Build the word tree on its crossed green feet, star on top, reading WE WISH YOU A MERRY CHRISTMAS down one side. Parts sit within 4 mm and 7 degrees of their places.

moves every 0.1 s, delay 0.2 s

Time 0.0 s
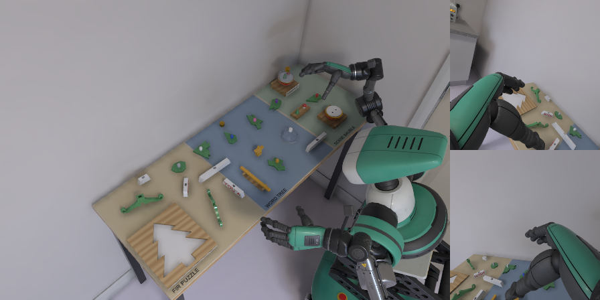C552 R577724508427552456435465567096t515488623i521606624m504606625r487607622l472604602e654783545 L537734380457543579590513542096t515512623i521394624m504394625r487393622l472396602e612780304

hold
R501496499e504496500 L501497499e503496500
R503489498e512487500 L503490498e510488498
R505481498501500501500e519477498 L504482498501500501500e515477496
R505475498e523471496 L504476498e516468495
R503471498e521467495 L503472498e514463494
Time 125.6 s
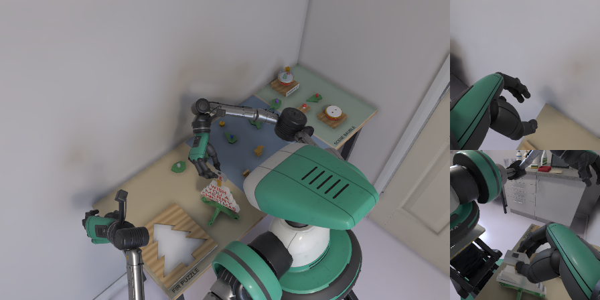C552 R488751429550578463445496417010t515533624i524559625m506559625r490543556l478542551e555741474 L410739383491571570599500513040t515481624i524426625m507426625r490460566l479461560e456749281

R500512500
R501515500
R501516500
R501515499e503503501
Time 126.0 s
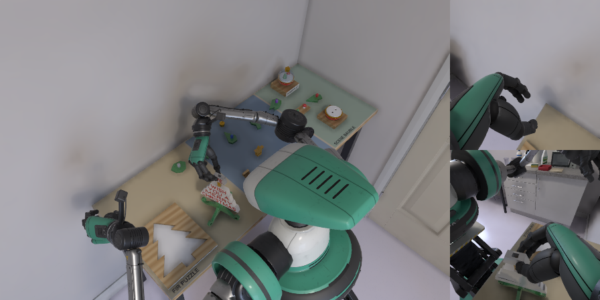C552 R488756429550578463445496417010t515533624i524559625m506559625r490543556l478542551e555743475 L410739383491571570599500513040t515481624i524426625m507426625r490460566l479461560e456749281

R501512499501499500500e501501500
R500507500
R500504500
hold
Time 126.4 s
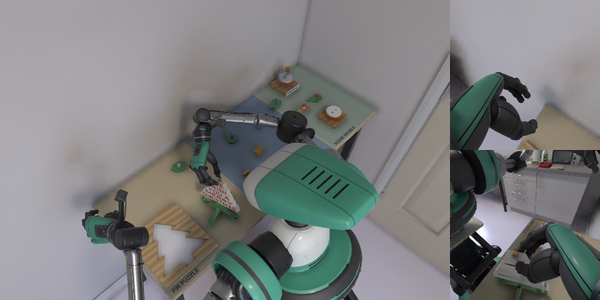C552 R488762429551578464446496416010t515533624i524559625m506559625r490543556l478542551e556745475 L410739383491571570599500513040t515481624i524426625m507426625r490460566l479461560e456748281

hold
Rt501516495i498492497m500491496
Rt500506499i499497499m500497499
R500500500499500500500t500499500i500501500m500501500
Rt500499500
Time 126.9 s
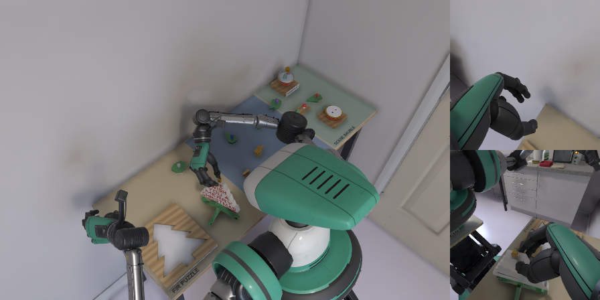C552 R488763429550578464446496416011t515533625i524559625m506559625r490543556l478542551e556745475 L410739383491571570599500513040t515481624i524426625m507426625r490460566l479461560e456748281

R500500500499500499500t500499500i500502500m500502500
R500499500t500498500i500502500m500502500
R497495502501500500500t500495500i500506500m500506500r500499501l500499501
R494489505501500501500t500490499i500511500m500511500r500499502
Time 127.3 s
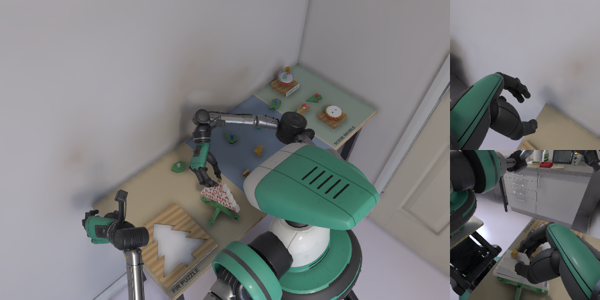C552 R488763429551578463446496416016t515531625i524562625m506562626r490543556l478542551e556745475 L410739383491571570599500513040t515481624i524426625m507426625r490460566l479461560e456748281

R489480509501501501500i500509500r500498506l500499504
R486475513500503501500t500495500r500499504l501497505
R493481517500509500500r500499506l501499506
R503493519500515500500r500499505
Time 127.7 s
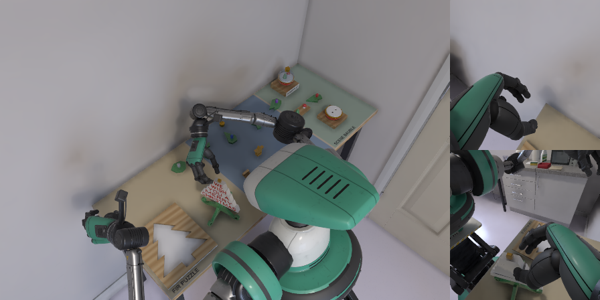C552 R484755433549579463444496417035t515521624i524572625m506572626r490541560l478540554e552741473 L409739383491571570599500513040t515481624i524426625m507426625r490460566l479461560e456748281

R513502522501519500500l500501503e537501517
R517505524501519500500r500500502l500500502e543504516
R519507525500519500500e545505514
R520509524500519499500e546506511
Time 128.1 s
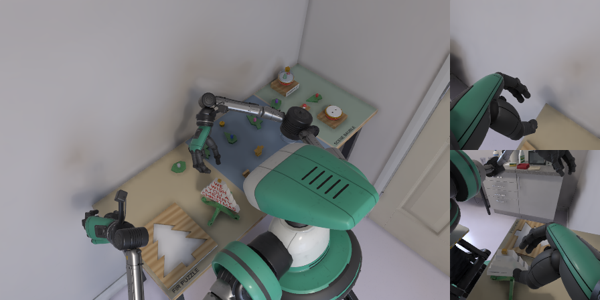C552 R487755441539579453426497433036t515521625i524572625m506573626r490540565l478540559e565741478 L410739384491571570599500513040t515481624i524426625m507426625r490460566l479461560e456748281

R521510525500519499500e547504508
R522511525500519500500
R523511526500519500500
R524512525500519499500
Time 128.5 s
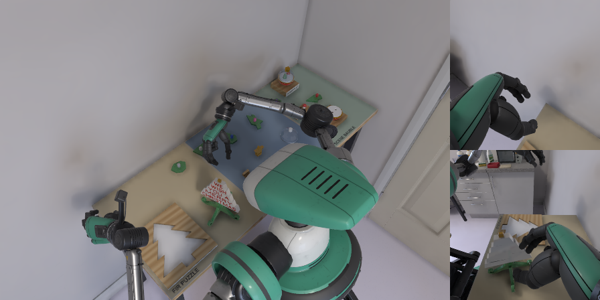C552 R495759452525579443410497457036t515521625i524572625m506573626r490540566l478539560e584744482 L409740383491571570599500513040t515481624i524426625m507426625r490460566l479461560e456749281

R523512525500519499500
R523513525500519500500
R523513526501518500500
R524513525500518499500
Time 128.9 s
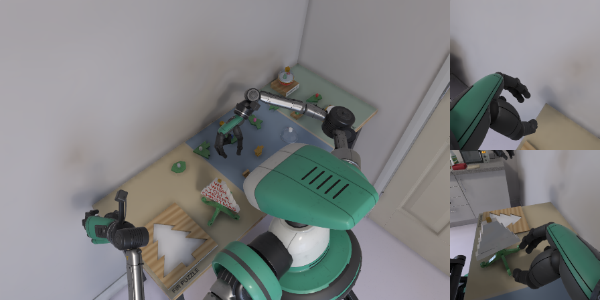C552 R504764462509578439401498484036t515521625i524572625m506573626r490540566l478539560e604745480 L410739383491571570599500513040t515481624i524426625m507426625r490460566l479461560e456749281

R524513525500519499500
R524514525500519500500
R524514524500519500500
R524515523500519499500
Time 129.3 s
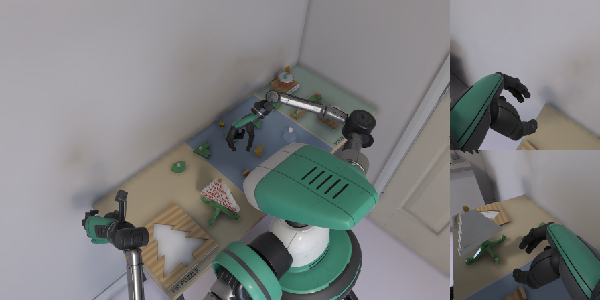C552 R513770473492579439401499511036t515521625i524572625m506573626r490540566l478539560e620744474 L410739383491571570599500513040t515481624i524426625m507426625r490460566l479461560e456749281

R524515523500519499500
R524515523501519499500
R523515523501519500500
R522515522500518500500
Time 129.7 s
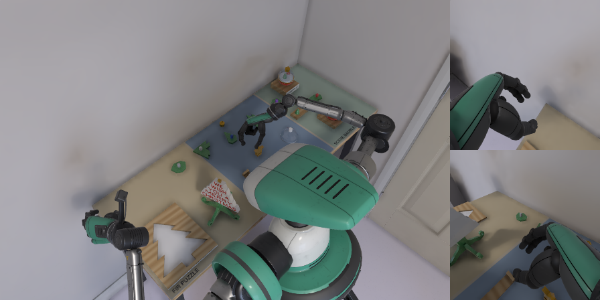C552 R523777483476579443408500539036t515521625i524572625m506573626r490540566l478539560e633741466 L410739383491571570599500513040t515481624i524426625m507426625r490460566l479461560e456749281

R522516522500519500500
R521517521500519499500
R520517519500519499500
R518516516500518500500
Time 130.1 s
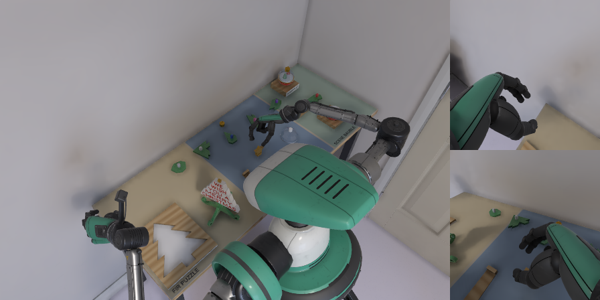C552 R532783493462579452422500562036t515521625i524572625m506573626r490540566l478539560e641736458 L410739383491571570599500513040t515481624i524426625m507426625r490460566l479461560e456749281

R513514511500515500500
R507511506500511500500e506499493
R503506503
hold
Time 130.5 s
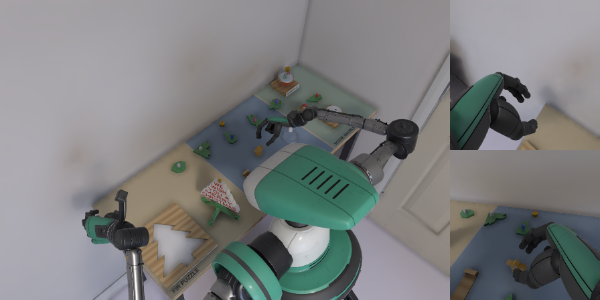C552 R537790498452579461437500578036t515521625i524572625m506573626r490540566l478539560e645734454 L410739383491571570599500513040t515481624i524426625m507426625r490460566l479461560e456748281

hold
hold
R498505499t500504500i500497500m500497500
R496511498500501500500t500506500i500495500m500494500
R494516497t500506500
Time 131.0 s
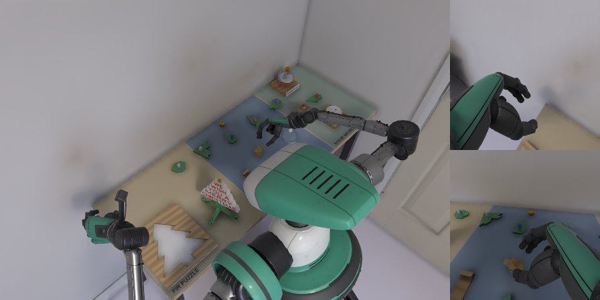C552 R537790499452579462438500579036t515521625i524572625m506572626r490540566l478539560e645734454 L410740383491571570599500513040t515481624i524426625m507426625r490460566l479461560e456748281

R492517495t500506500i500495500m500494500
R492518495t500505500i500495500m500494500
R493516495t500505500i500495500m500494500
R495512496t500505500i500495500m500494500
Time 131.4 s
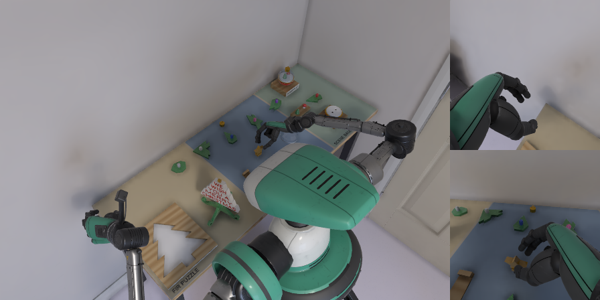C552 R534797497451579462439500579022t515529625i524566625m506565626r490540566l478539560e643736456 L410739383491571570599500513040t515481624i524426625m507426625r490460566l479461560e456748281

R497507497t500505500i500495500m500494500
Rt500505500i500495500m500494500
Rt500501499i500495500m500499499
R500500500t500506498i499498499m500497498
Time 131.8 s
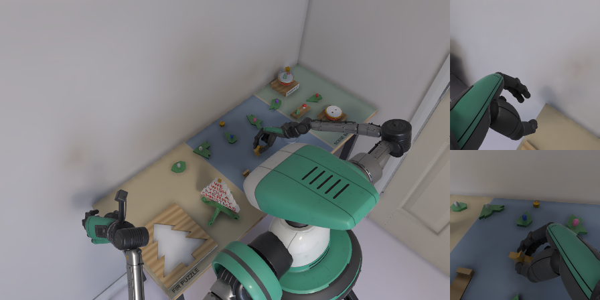C552 R532801496451579462439500579010t515534625i524560625m506558626r490540566l478539560e642737458 L410739383491571570599500513040t515481624i524426625m507426625r490460566l479461560e456748281

Rt501514495i498496498m500494497r500500498l501500498
Rt502522493i498493497m499490496r500500497
R500499500t502523492i498490497m499489495r500500497l501500497
R500494500t502521492i498490496r500500497
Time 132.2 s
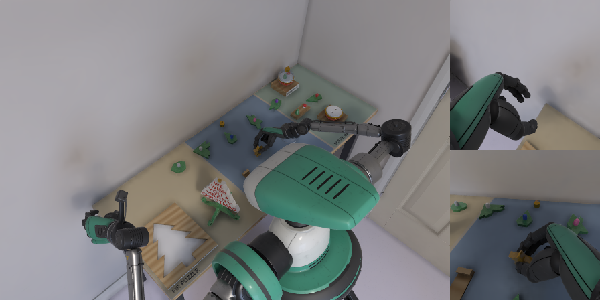C552 R532802496451579462439500579007t515535624i523558625m507557625r490540565l479539559e642737458 L410739383491571570599500513040t515481624i524426625m507426625r490460566l479461560e456748281

R499488499500498500500i498489496r500500497l501500498
R495481495500492500500r500500497l500500498
R491478489500485500500r500500497l500500498
R487476484500481500500
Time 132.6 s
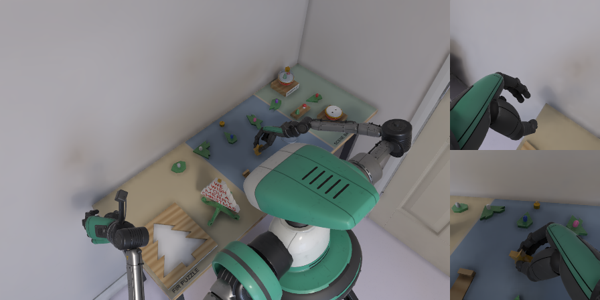C552 R532798495452579461437500578006t516536624i523558625m506557626r490540561l479539556e642737458 L410739383491571570599500513040t515481624i524426625m507426625r490460566l479461560e456748281

R484476481500480500500t501520492r500501497l500501498
R483476479500480500500
R482476478500480500500
R482476477500480500500m499488494r499501499l500501498
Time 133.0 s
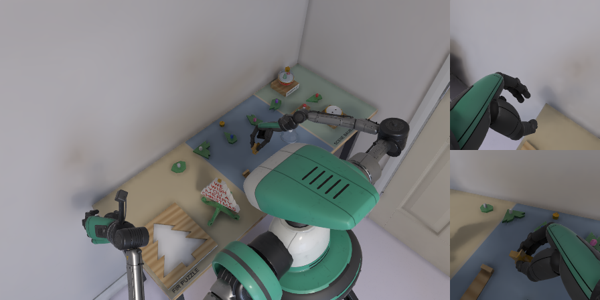C552 R527788488464579450419500558006t515536624i523558625m506557626r490541558l479540553e638739462 L410739383491571570599500513040t515481624i524426625m507426625r490460566l479461560e456748281

R481477476499481500500
R480477476499481500500
R480477476500481500500r500502499
R480478475500480500500
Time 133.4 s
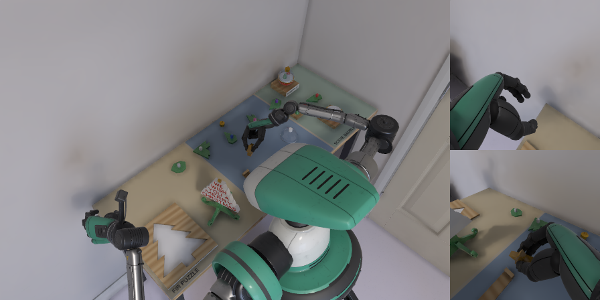C552 R519779478480579442406500533006t515536624i523558625m505557625r490542557l478541551e629742469 L410739383491571570599500513040t515481624i524426625m507426625r490460566l479461560e456748281

R480478475500480500500
R480477474500481500500e467501516
R480478474500481500500e464499515
R480479474499481500500e462499513
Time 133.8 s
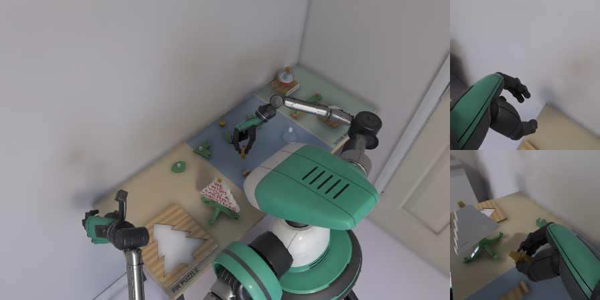C552 R512769467498579439400500504006t515536624i523558625m505557625r490543556l478541551e616744476 L410739383491571570599500513040t515481624i524426625m507426625r490460566l479461560e456748281

R480479474499481500500
R480479474500481501500
R480480474500481501500
R480480474500481500500
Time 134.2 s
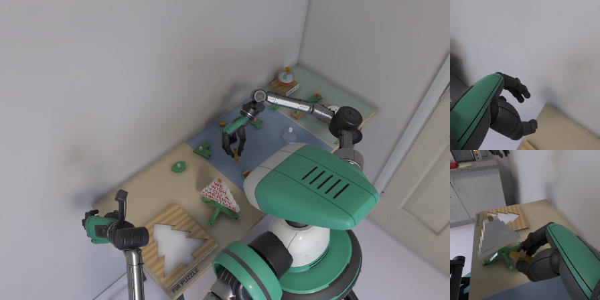C552 R504760456515579440403500476006t515536624i523558625m505557625r490543556l478541551e598744481 L410739383491571570599500513040t515481624i524426625m507426625r490460566l479461560e456748281

R481481474500480500500
R481482474500480500500
R481483475500481500500e453489494
R482484475500481500500e454487491
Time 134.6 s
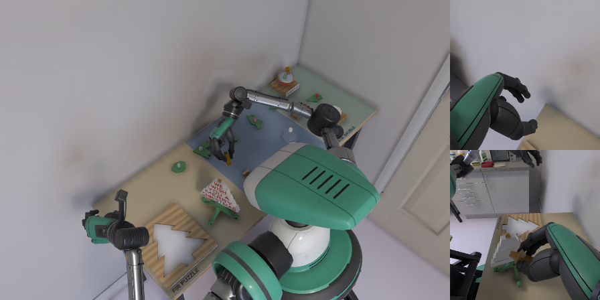C552 R496752445531579447414500449006t515536624i523558625m505557625r490543556l478541551e578742481 L409739383491571570599500513040t515481624i524426625m507426625r490460566l479461560e456748281

R483485475500481500500
R484488477500481500500
R485491480500482500500
R490497485500485500500
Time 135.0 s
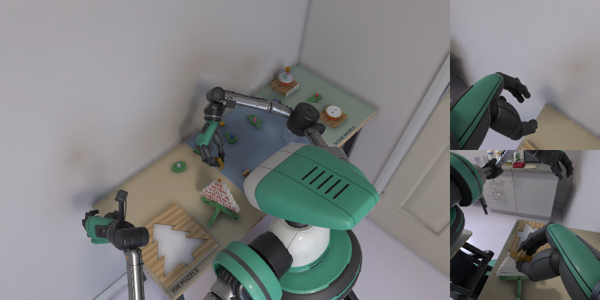C552 R489745435545579458431500427006t515536624i523558625m505557625r490543556l478541551e559737476 L410740383491571570599500513040t515481624i524426625m507426625r490460566l479461560e456748281

R494500491500489500500
R498501497500494500500
hold
R501500500
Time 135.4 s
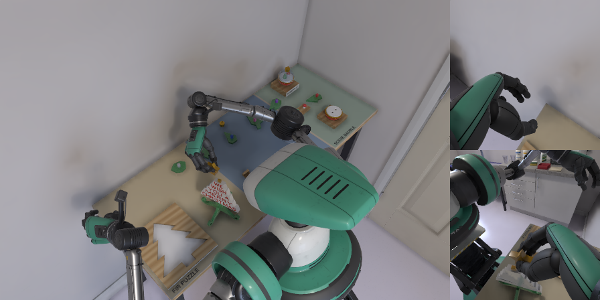C552 R486744430552579467447500415006t515536624i523558625m505557625r490543556l478541551e549736471 L409740383491571570599500513040t515481624i524426625m507426625r490460566l479461560e456748281

hold
R501500499t500520492m500489495l500501500
R504502498498499501500
R508504496497498501500
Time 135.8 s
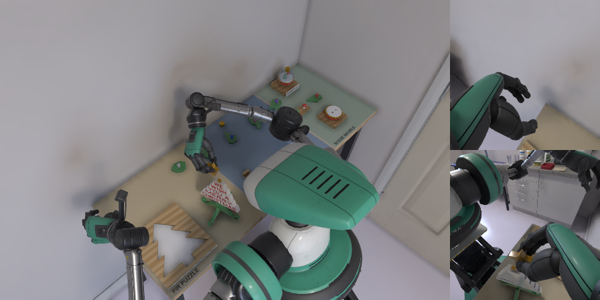C552 R486744430552579468448500415006t515536624i523558625m505557625r490543556l478541551e549736471 L410739383491571570599500513040t515481624i524426625m507426625r490460566l479461560e456748281

R510504495497498501500
R510504494497498502500
R508503495497498501500
R506503497498498501500
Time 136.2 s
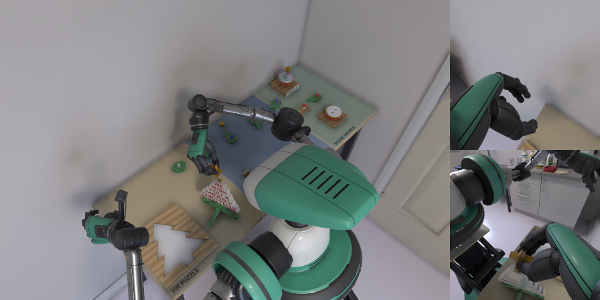C552 R489746429552578466450496414006t514536624i523558625m506557626r490543556l478542551e552739473 L410739383491571570599500513040t515481624i524426625m507426625r490460566l479461560e456748281

R503505499e503500502
R501507500
R500506500
R500506500
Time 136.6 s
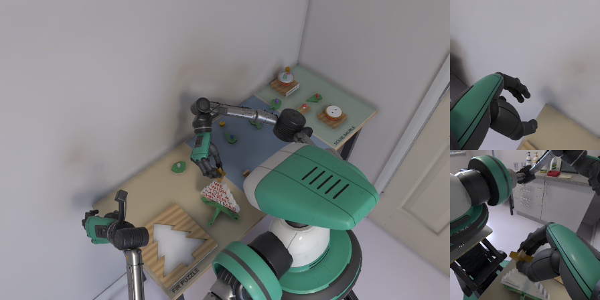C552 R491748427552578466452493413006t514536624i523558625m506557626r490543556l478542551e554740474 L409740383491571570599500513040t515481624i524426625m507426625r490460566l479461560e456748281

R500507500
R500507500
R501506500
R501504500500499500500
